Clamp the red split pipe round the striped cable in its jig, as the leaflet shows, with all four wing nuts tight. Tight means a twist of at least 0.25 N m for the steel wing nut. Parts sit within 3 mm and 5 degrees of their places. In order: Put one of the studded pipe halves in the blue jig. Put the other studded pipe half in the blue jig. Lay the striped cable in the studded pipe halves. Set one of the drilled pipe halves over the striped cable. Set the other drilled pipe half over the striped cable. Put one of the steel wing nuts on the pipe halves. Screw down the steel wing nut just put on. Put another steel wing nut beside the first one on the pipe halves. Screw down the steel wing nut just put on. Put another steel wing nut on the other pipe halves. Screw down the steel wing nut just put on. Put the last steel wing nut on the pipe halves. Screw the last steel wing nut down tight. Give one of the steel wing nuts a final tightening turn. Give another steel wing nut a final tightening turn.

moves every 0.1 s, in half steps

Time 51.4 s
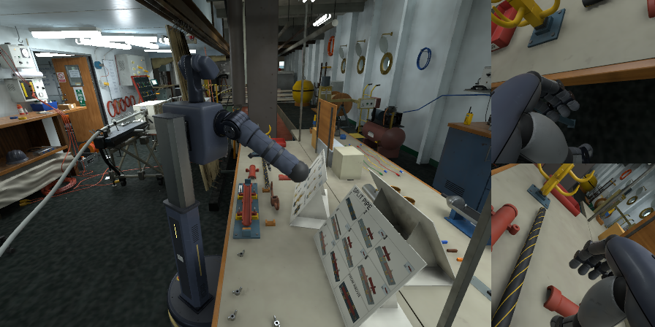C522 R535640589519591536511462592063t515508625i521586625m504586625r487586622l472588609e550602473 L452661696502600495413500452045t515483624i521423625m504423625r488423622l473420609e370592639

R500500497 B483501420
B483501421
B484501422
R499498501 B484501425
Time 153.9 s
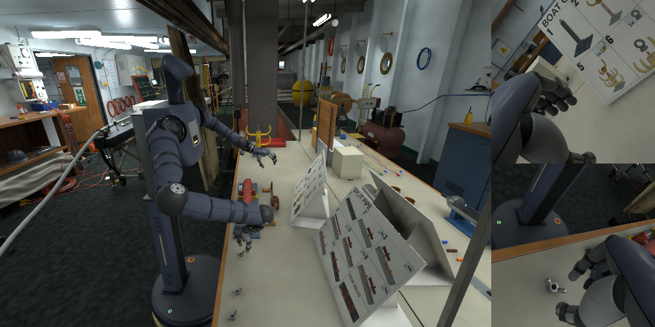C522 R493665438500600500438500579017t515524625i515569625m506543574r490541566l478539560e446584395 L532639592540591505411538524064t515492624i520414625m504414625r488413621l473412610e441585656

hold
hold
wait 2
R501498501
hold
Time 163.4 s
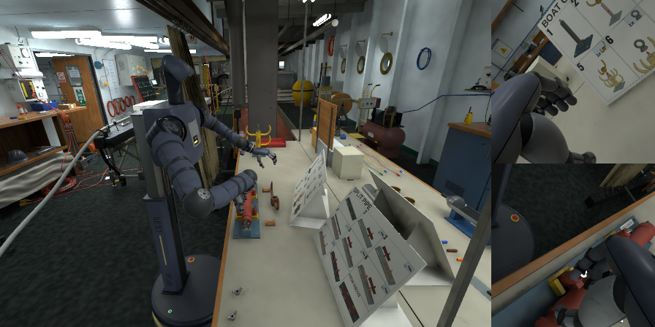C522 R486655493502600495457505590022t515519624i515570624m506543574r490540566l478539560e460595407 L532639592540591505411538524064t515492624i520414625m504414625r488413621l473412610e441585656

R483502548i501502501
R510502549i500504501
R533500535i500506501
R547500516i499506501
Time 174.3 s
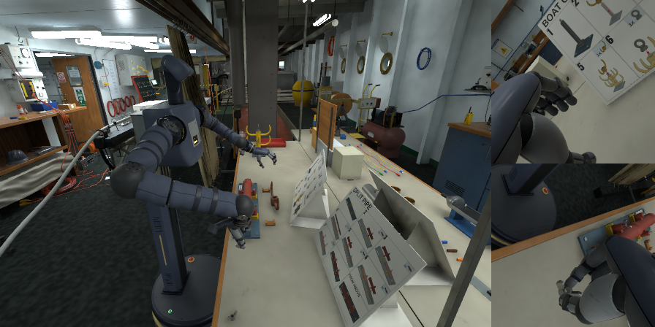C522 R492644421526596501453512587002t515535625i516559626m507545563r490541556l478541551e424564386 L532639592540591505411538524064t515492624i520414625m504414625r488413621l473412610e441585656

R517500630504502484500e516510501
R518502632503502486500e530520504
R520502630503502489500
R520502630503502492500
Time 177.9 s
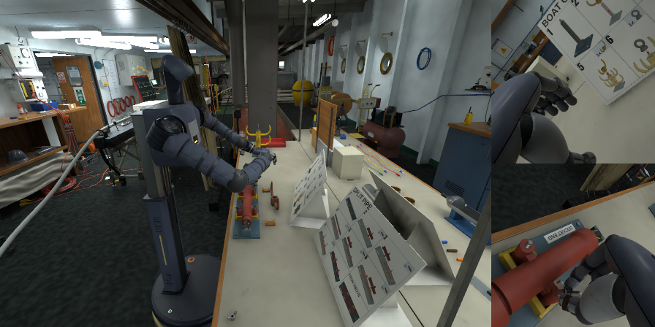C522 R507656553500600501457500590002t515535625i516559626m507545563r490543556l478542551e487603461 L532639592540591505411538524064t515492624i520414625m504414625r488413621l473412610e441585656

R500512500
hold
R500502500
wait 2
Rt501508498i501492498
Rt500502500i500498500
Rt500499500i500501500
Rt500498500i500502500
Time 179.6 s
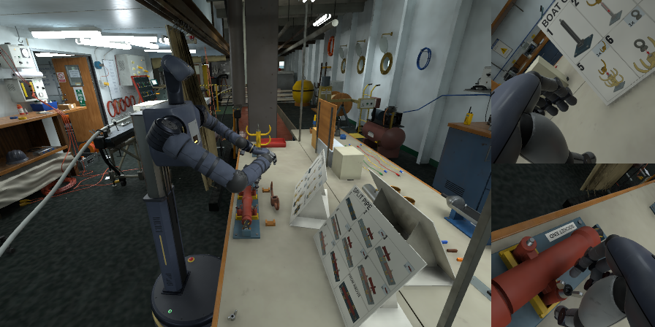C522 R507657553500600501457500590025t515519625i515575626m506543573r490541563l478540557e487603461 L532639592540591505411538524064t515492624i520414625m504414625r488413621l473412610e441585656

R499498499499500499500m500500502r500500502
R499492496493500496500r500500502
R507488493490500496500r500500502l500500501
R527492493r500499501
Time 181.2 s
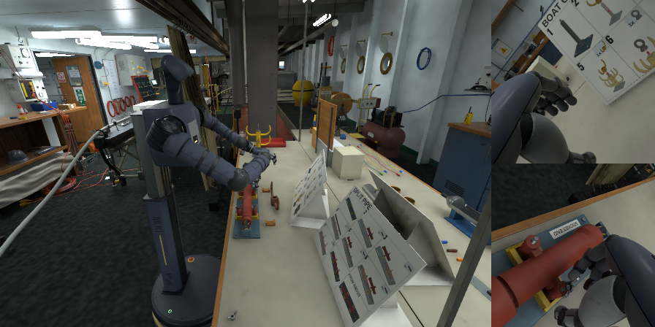C522 R509656551502600496457505590023t515519625i516571625m506543574r490540566l479540559e488601461 L532639592540591505411538524064t515492624i520414625m504414625r488413621l473412610e441585656

R547500496i499506501
R538500470i498504500
R521500453i499501500
R494500452i499498500
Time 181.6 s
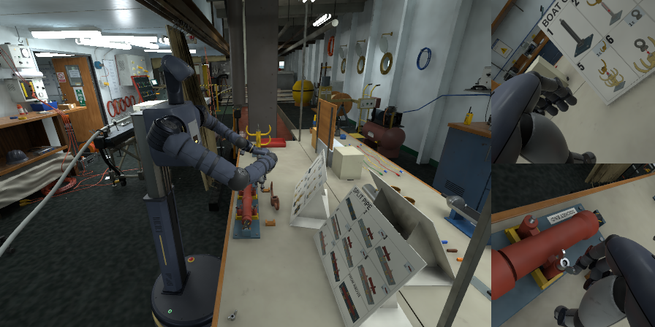C522 R515656545502600496457505590028t515519625i514581626m506543574r490540566l479540559e489600459 L532639592540591505411538524064t515492624i520414625m504414625r488413621l473412610e440585656

R472502460i500495500
R455502480i501493500e490504465
R449502503i502491499
R456504524i502491499
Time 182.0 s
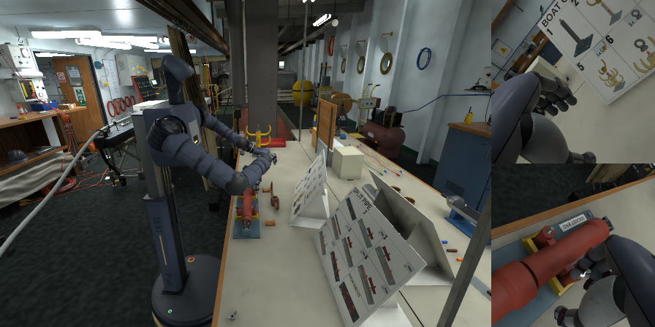C522 R507656543503600496458505591023t515519625i515571625m506543574r490540566l479540559e487601452 L532639592540591505411538524064t515492624i520414625m504414625r488413621l473412610e441585656

R475502542i501498499
R503500548i501502500
R528500540i500504501
R544500518i499506501
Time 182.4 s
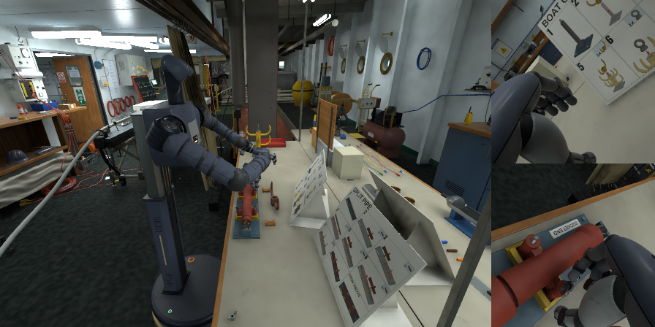C522 R509656551502600496457505590022t515519625i516570625m506543574r490540566l479540559e488601461 L532639592540591505411538524064t515492624i520414625m504414625r488413621l473412610e441585656

R548500494i499507501
R537500469i499504500
R518502453
R492502452i499497500
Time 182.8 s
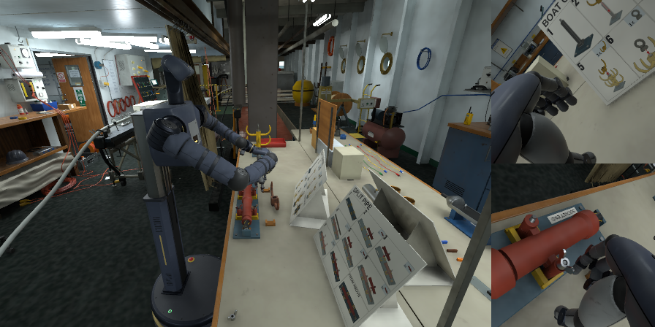C522 R515656545503600496457505590027t515519625i515580625m506543574r490540566l479540559e489600459 L532639592540591505411538524064t515492624i520414625m504414625r488413621l473412610e440585656

R469502460
R455502483i500493500
R451502504i502492500e494504489
R458502528i502495500
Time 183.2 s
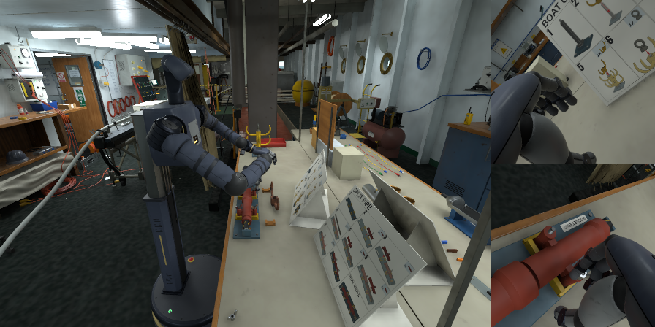C522 R507656543503600496458505591023t515519625i515571625m506543574r490540566l479540559e487602452 L532639592540591505411538524064t515492624i520414625m504414625r488413621l473412610e441585656

R479502544
R506502548
R530500538i499504501
R544500516i499505501
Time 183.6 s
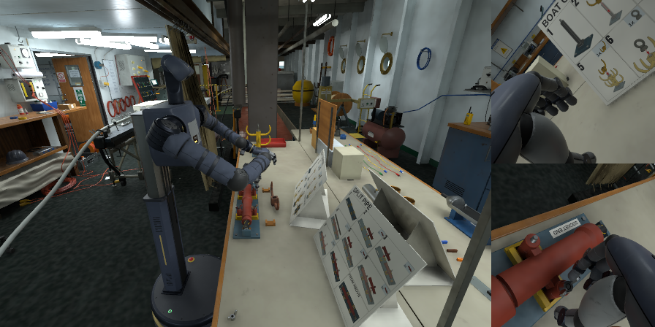C522 R509656551502600496457505590023t515519625i516571626m506543574r490540566l479540559e488602461 L532639592540591505411538524064t515492624i520414625m504414625r488413621l473412610e441585656

R547500490i499506501
R537500466i499503500
R517500452i499500499
R489502452
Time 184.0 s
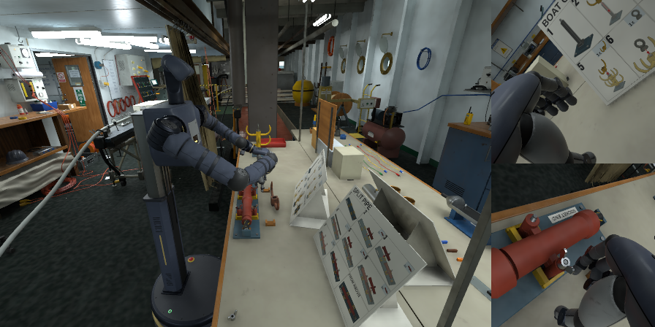C522 R515656545503600496457505590027t515519625i514580626m506543574r490540566l479540559e489600459 L532639592540591505411538524064t515492624i520414625m504414625r488413621l473412610e440585656

R467502465i500494499
R453502484i501493499
R451502507i502493500e494504489
R460502531i502496500
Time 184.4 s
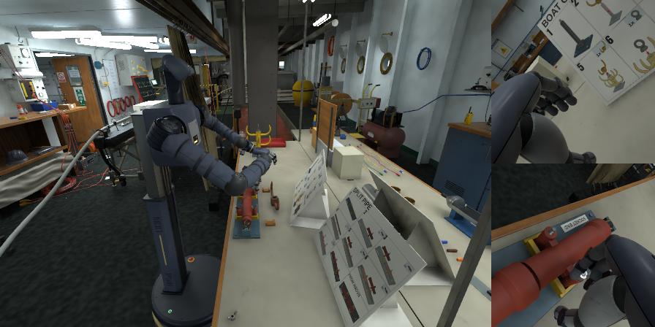C522 R506656543503600496458505591023t515519625i515571625m506543574r490540566l479540559e486602453 L532639592540591505411538524064t515492624i520414625m504414625r488413621l473412610e441585656

R482502547i501500500
R508502548
R531500534i499505501
R540498506i499506501
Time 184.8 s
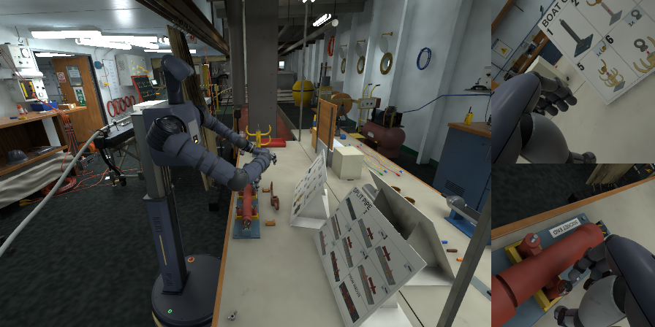C522 R509657551502600496457505590023t515519625i516571625m506543574r490540566l479540559e488602461 L532639592540591505411538524064t515492624i520414625m504414625r488413621l473412610e441585656

R537496486i498506501
R523490486i499503500
R507482493
R494474503i500497500
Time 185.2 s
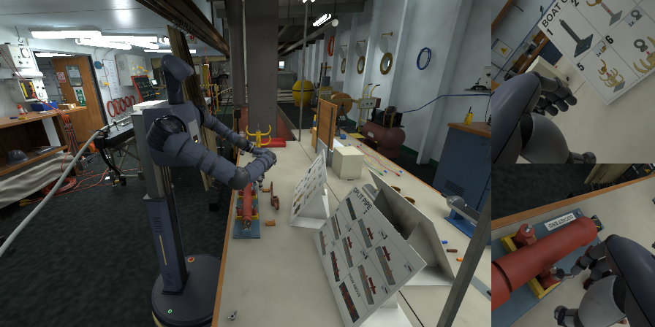C522 R513654549502600496457505590026t515519625i515578625m506543574r490540566l479540559e489600461 L532639592540591505411538524064t515492624i520414625m504414625r488413621l473412610e440585656

R489472508i500496500
R486482511i500497500
R486492511
R492498506
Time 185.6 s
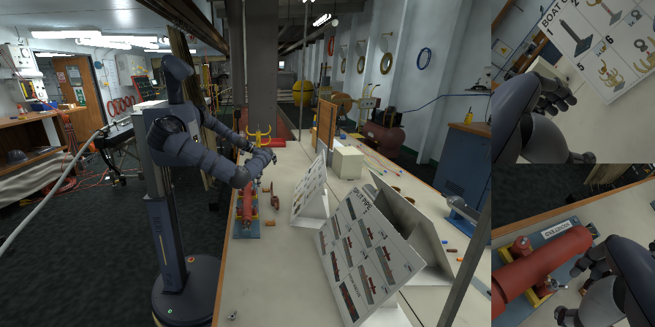C522 R510650552503600496457505590025t515519625i515575626m506543574r490540566l479540559e490599461 L532639592540591505411538524064t515492624i520414625m504414625r488413621l473412610e440585656

R496498501
hold
hold
R497492489500506497500t500505500i500495500
R494486475500512494500t501508499i501492499r500500499
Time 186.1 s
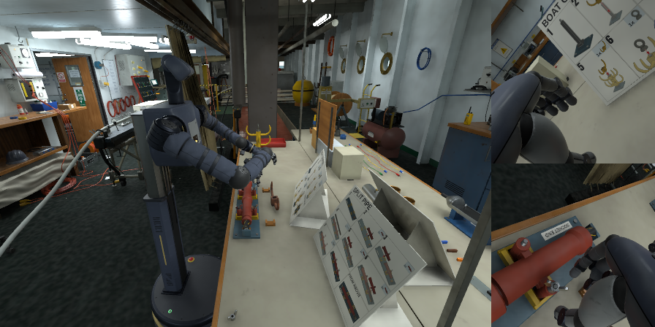C522 R509650551503600496459505591024t515520625i515574626m506543574r490540566l479540559e490599460 L532639592540591505411538524064t515492624i520414625m504414625r488413621l473412610e441585656

R492488449501520490500t500503500i500497500r499500500
R487492425503528486500t501507499i501493499r500500499
R484496411504532484500t501514496i501486496m500500497r500500497l500500498e462502388
R482498408506534486500t500503499i500497499m500501500r501500500l500499500e452500390
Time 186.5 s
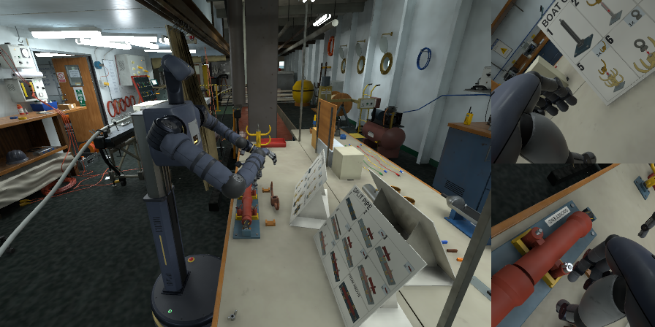C522 R507647536512599496478507597010t516529623i516564624m506543573r490540565l479540559e484600440 L532639592540591505411538524064t515492624i520414625m504414625r488413621l473412610e441585656

R483500409506534486500t499495501i499505501r500500501
R484500411506532486500
R483502409506532486500m500500501l500500501
R482502408508532486500
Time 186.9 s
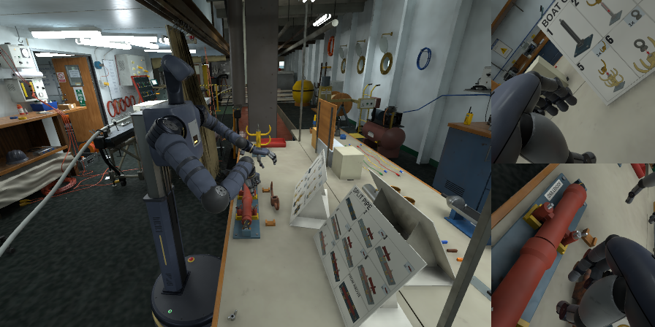C522 R504647516522597496504503600016t515525624i515569625m506544574r490540566l479539559e469600418 L532639592540591505411538524064t515492624i520414625m504414625r488413621l473412610e441585656

R483500407510534487500
R483500407508534489500
R483502407508534489500
R484502405510534490500
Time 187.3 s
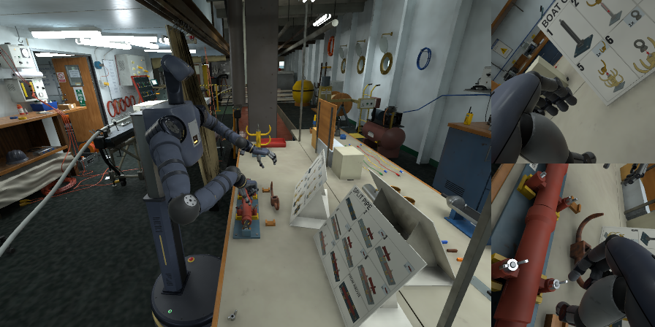C522 R500647495530595497530494595017t515524624i515569625m506544574r490540566l479539560e447596401 L532639592540591505411538524064t515492624i520414625m504414625r488413621l473412610e441585656

R484502405511532492500
R483500404511532492500
R484500402511534492500
R484502402513536493500
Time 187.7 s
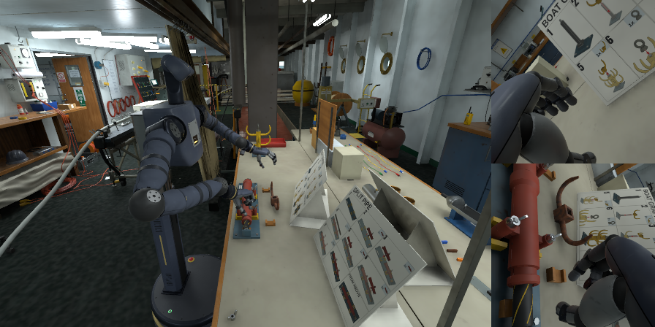C522 R497647474536593497552483584017t515524624i515569625m506544574r490540566l479539560e426584390 L532639592540591505411538524064t515492624i520414625m504414625r488413621l473412610e441585656

R486502404513534496500
R487502405513534499500
R487502414511530500500
R486502424510528501500
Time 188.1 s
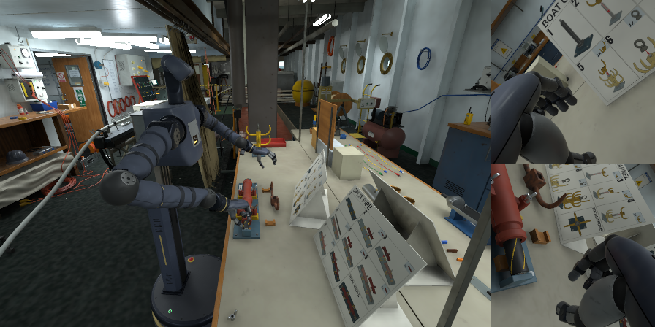C522 R494647453537593497570474566017t515524624i515569625m506544574r490540566l479539560e415567386 L532639592540591505411538524064t515492624i520414625m504414625r488413621l473412610e441585656

R487500425510528501500
R489498421511528500500
R489498415511530503500
R486500409513534504500
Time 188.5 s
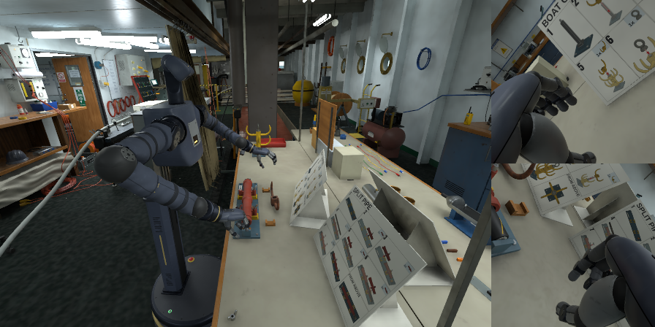C522 R491647436535594497583471548017t515524624i515569625m506544574r490540566l479539560e418550385 L532639592540591505411538524064t515492624i520414625m504414625r488413621l473412610e441585656

R486500404513536507500
R486498404513534507500
R486498404511534508500
R487500405511536511500
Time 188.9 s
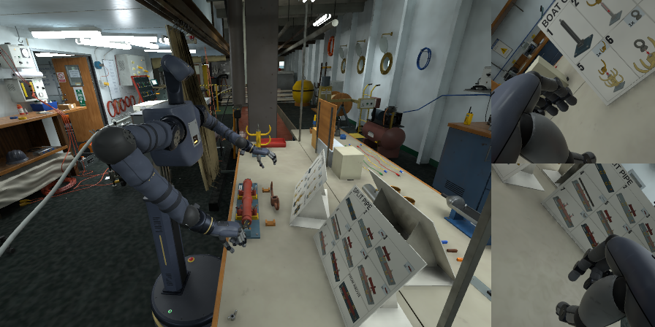C522 R488647414529596497594472522017t515524624i515569625m506544574r490540566l479539560e419539387 L532639592540591505411538524064t515492624i520414625m504414625r488413621l473412610e441585656

R487500408510534513500
R487500408508534511500
R487500408507534513500
R487502408506534514500
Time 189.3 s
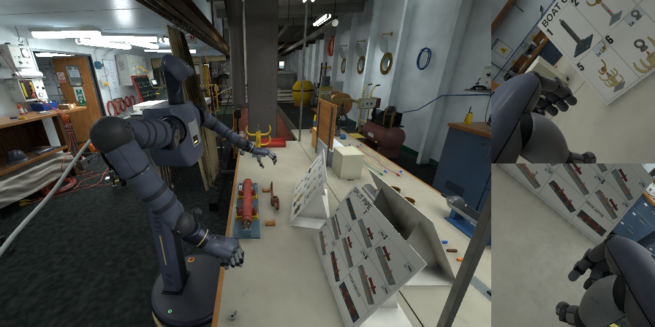C522 R485647394519598498598481495017t515524624i515569625m506544574r490540566l479539560e418534388 L532639592540591505411538524064t515492624i520414625m504414625r488413621l473412610e441585656

R489508409506534514500e486502500
R489520415504534516500e482520496
R490536425504532516500e494536492
R493554448503530514500
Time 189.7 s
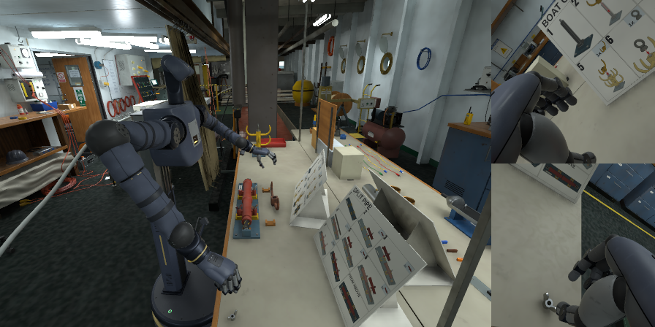C522 R482652376507600499595493469017t515524624i515569625m506544574r490540566l479539560e415538387 L532639592540591505411538524064t515492624i520414625m504414625r488413621l473412610e441585656

R497566472501526513500
R499558490501518510500
R499540499500512506500
R499518501
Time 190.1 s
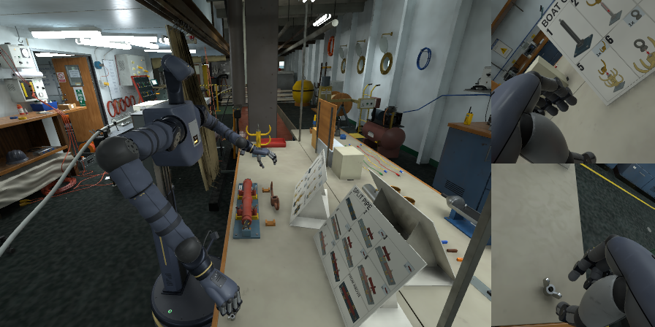C522 R482664372500600501590500455017t515524624i515569625m506544574r490540566l479539560e420547386 L532639592540591505411538524064t515492624i520414625m504414625r488413621l473412610e440585656

hold
R500500500
hold
R501500501
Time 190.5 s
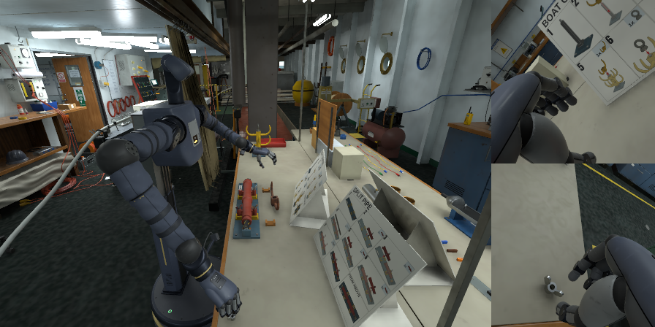C522 R481665372500600500589500455017t515524624i515569625m506544574r490540566l479539560e420548386 L532639592540591505411538524064t515492624i520414625m504414625r488413621l473412610e440585656

R506500503500504500500
R510504504500510500500
R511514506500514500500
R510522504499518501500
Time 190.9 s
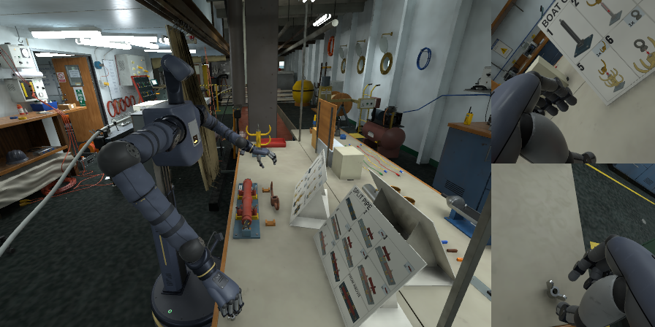C522 R483666373500600500586500449017t515524624i515569625m506544574r490540566l479539560e420550385 L532639592540591505411538524064t515492624i520414625m504414625r488413621l473412610e440585656

R506530503499514501500
R501534501
R499528499
R500520497
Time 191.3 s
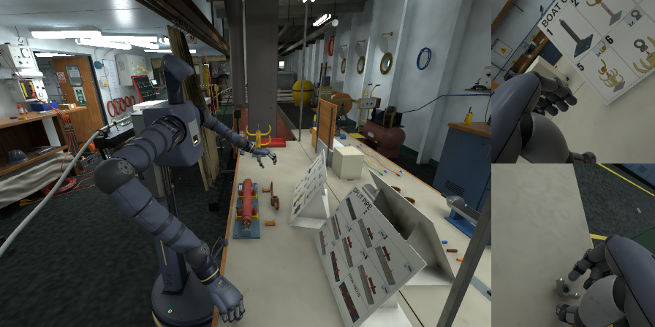C522 R484673373499600500583501444017t515524624i515569625m506544574r490540566l479539560e414562386 L532639592540591505411538524064t515492624i520414625m504414625r488413621l473412610e441585656

R503510500
R501504501
hold
Rt501505500i500497500
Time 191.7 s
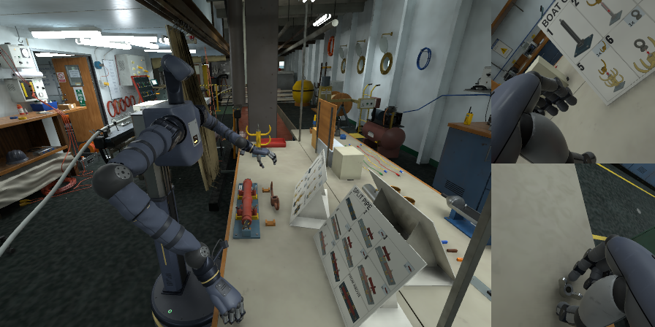C522 R484674373500600500583500444017t514524624i515569625m506544574r490540566l479539560e412564386 L532639592540591505411538524064t515492624i520414625m504414625r488413621l473412610e441585656

Rt501506500i500496500
hold
Rt500505500i500495500
Rt500505500i500496500
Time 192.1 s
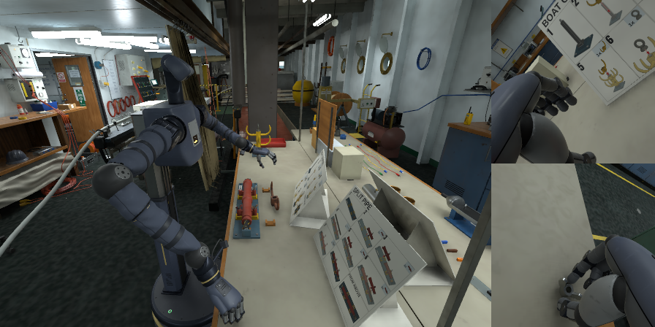C522 R484674373500600500583500444009t515530625i515564625m506544574r490540566l479539560e412564386 L532639592540591505411538524064t515492624i520414625m504414625r488413621l473412610e440585656

Ri500495500
Rt500505500i500495500
Rt500505500i501495500
Rt500505500i501494500
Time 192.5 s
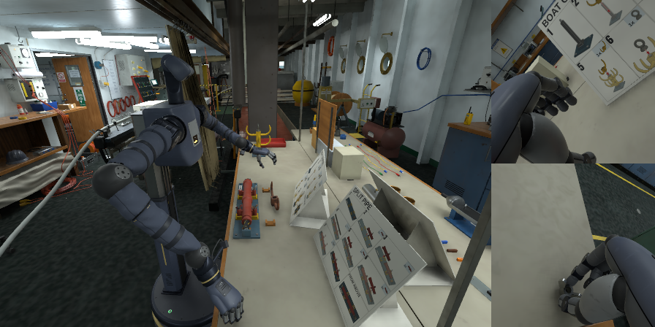C522 R484674373500600500583500444004t515534625i516561626m506544574r490540566l479539560e412564386 L532639592540591505411538524064t515492624i520414625m504414625r488413621l473412610e440585656

Rt500503499i500496499
Rt501508497i501492497m500500498r500500498l500501498
Rt501512495i502488495m500500497r500500497l501500497
Rl501501497
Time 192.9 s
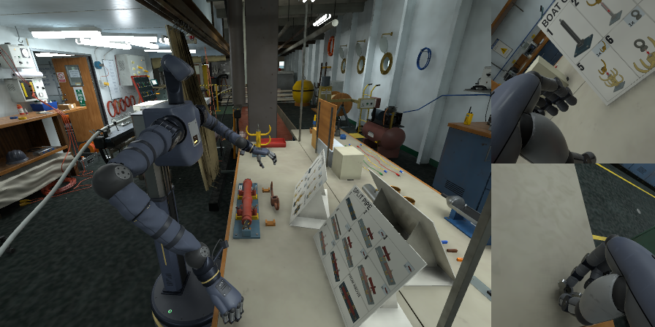C522 R484674373500600500583500444002t515535624i516559625m506544572r490540564l479539558e412564386 L532639592540591505411538524064t515492624i520414625m504414625r488413621l473412610e440585656

Rt501513496m500500497r500500497l501501497
Rm500500497r500500497
Rt502512497m500500497l500500498
Rm500500497r500500497l500500498
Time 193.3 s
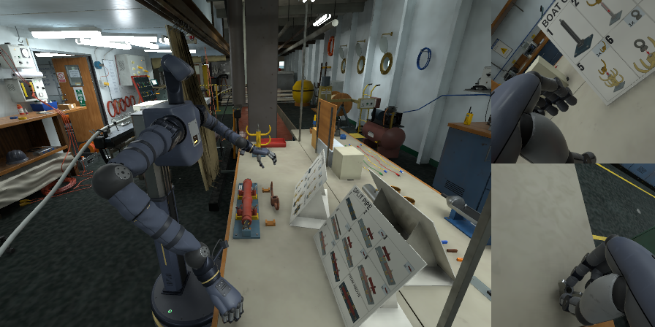C522 R484674373500600500583500444002t514535624i516559625m506544569r490540561l479540555e412564386 L532639592540591505411538524064t515492624i520414625m504414625r488413621l473412610e440585656

R497500500
R499486499m500500497r500501497l500501498
R500470500500496497500
R503454503500490494500
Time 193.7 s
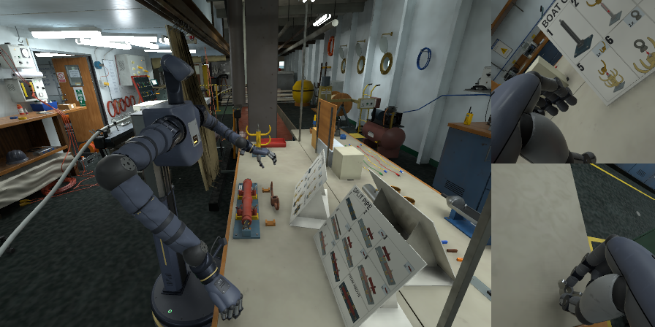C522 R484670373501600500584499446002t515535624i516559625m506544566r490541558l478541553e417558385 L532639592540591505411538524064t515492624i520414625m504414625r488413621l473412610e441585656

R501444504500484494500m500500497r500501498l500501498
R500434503499482493500
R497426511497476489500
R496424527499470487500t503512496m500501499r499502499
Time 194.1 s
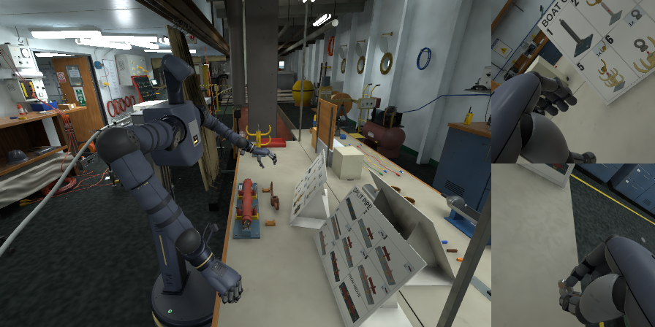C522 R484654375509600498592491461002t515535624i516559625m507544563r490541556l478542551e421541387 L532639592540591505411538524064t515492624i520414625m504414625r488413621l473412610e440585656

R496436547499468487500e456458510
R499452566496466487500e455476508
R501468581494466486500e469490506
R501482586493466487500
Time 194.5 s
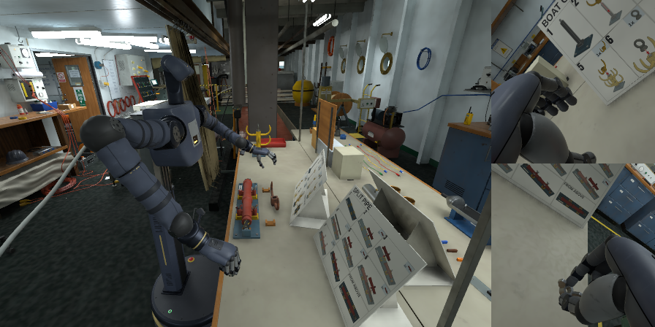C522 R484645390519598498597481486002t516535624i516559625m507545563r490543556l478542551e412534388 L532639592540591505411538524064t515492624i520414625m504414625r488413621l473412610e441585656

R504492589494466489500
R504500589493466490500
R504502592492466489500
R503500593490466490500
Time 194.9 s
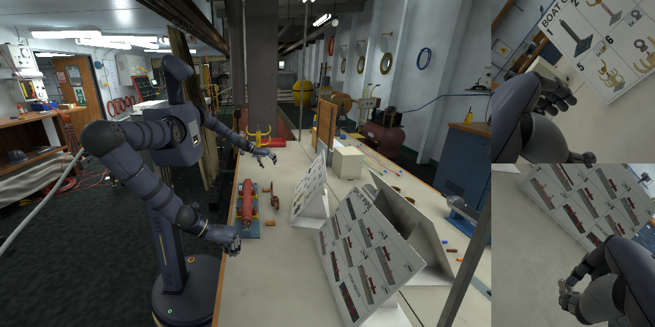C522 R485644410527596498596473512002t516535624i516559625m507545563r490543556l478542551e412536388 L532639592540591505411538524064t515492624i520414625m504414625r488413621l473412610e441585656

R501500592492466492500
R503500593490466493500
R503500593490466493500
R503500593489466494500
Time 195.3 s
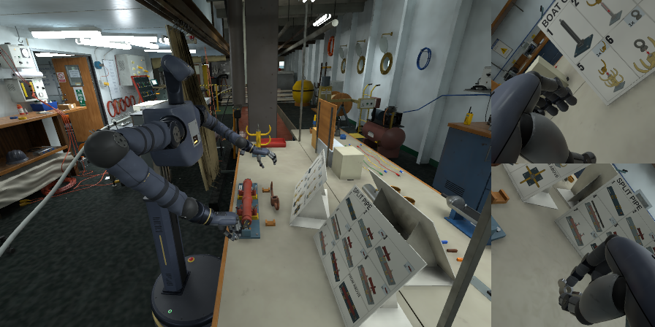C522 R486644430533594498587470539002t516535624i516559625m507545563r490543556l478542551e414542386 L532639592540591505411538524064t515492624i520414625m504414625r488413621l473412610e441585656

R504502595487466496500
R504502595489466497500
R503500591489468497500
R504500586487470499500
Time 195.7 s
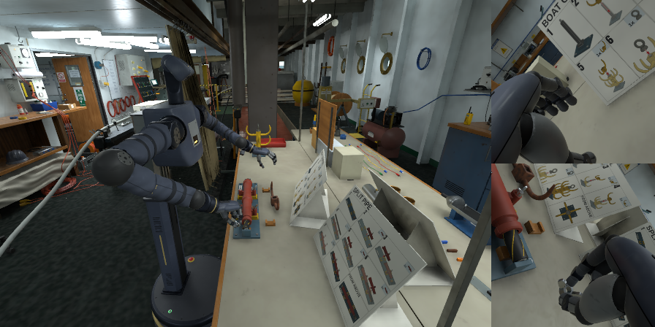C522 R487644451536593497574473561002t516535624i516559625m507545563r490543556l478542551e415554385 L532639592540591505411538524064t515492624i520414625m504414625r488413621l473412610e441585656

R506498585489470500500
R504498583489470500500
R506500585487468501500
R504500592487466504500
